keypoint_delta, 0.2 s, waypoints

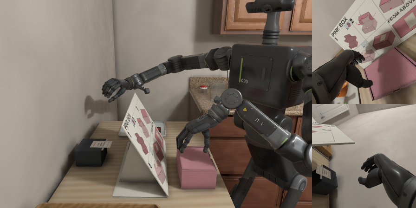R -222 297 1071, -59 58 -56, -10 -74 -66, 26, tips 15 26 124, 21 67 125, 4 68 125, -12 68 122, -27 70 110. L 137 399 754, -8 99 -7, 100 8 -1, 73, tips 15 -3 124, 21 -91 126, 4 -90 126, -12 -91 122, -28 -92 108. Base. Camera 540, 0 29 96, 100 0 0

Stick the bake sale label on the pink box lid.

R503557503514493474512486482t500500500i500499500r500500500l500500500 L500500500495500500504500499t500499500i500500500m500500500l500500500 B500500500
